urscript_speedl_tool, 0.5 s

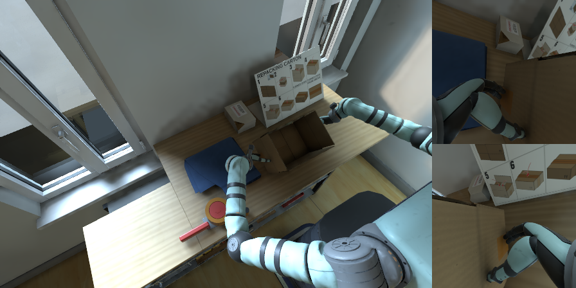R 389 880 628, -62 41 -67, -34 63 70, 65, tips 8 1 105, 15 81 105, 3 77 105. L 153 881 498, 91 39 15, 39 -65 -65, 71, tips 14 3 104, 19 -82 105, 3 -80 105. Base. Camera 983, -6 83 55, 100 7 0

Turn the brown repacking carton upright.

speedl(in_tool([-0.035, 0.035, 0.022, 0.34, -0.02, 0.59]), a=5) # right
rq_move(49) # right
set_thumb([0.000, -0.009, -0.002]) # right
set_index([-0.001, 0.003, -0.002]) # right
set_middle([0.000, 0.005, 0.000]) # right
speedl(in_tool([-0.034, -0.035, 0.020, -0.34, -0.02, -0.57]), a=5) # left
rq_move(43) # left
set_thumb([-0.001, -0.002, 0.002]) # left
set_index([-0.001, 0.002, 0.001]) # left
set_middle([0.000, 0.000, 0.000]) # left
set_base([0.000, 0.000, 0.000])
